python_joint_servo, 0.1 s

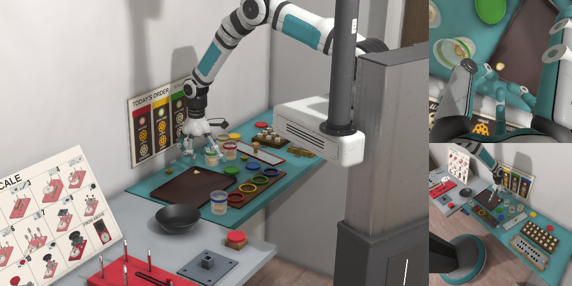R joints -16 66 77 0 36 -75, 649 171 73, 0 0 -100, -2 100 0, 23, tips 0 -20 133, 112 -37 130, 12 16 133, -12 16 133, -111 -36 131. Torso joints 835. Base. Camera -1065 1154 971, 78 -48 -40, -53 -85 -1
arm.servo_j([-0.280, 1.160, 1.345, 0.004, 0.636, -1.315])
arm.gripper.move(0.023)
arm.move_thumb(0.000, -0.020, 0.133)
arm.move_index(0.112, -0.037, 0.130)
arm.move_middle(0.012, 0.016, 0.133)
arm.move_ring(-0.012, 0.016, 0.133)
arm.move_little(-0.111, -0.036, 0.131)
torso.move(0.835)
base.move(0.000, 0.000, 0.000)

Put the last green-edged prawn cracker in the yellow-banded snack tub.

arm.servo_j([-0.279, 1.212, 1.307, 0.004, 0.623, -1.316])
arm.move_index(0.113, -0.037, 0.129)
arm.move_ring(-0.011, 0.016, 0.133)
arm.move_little(-0.114, -0.037, 0.128)
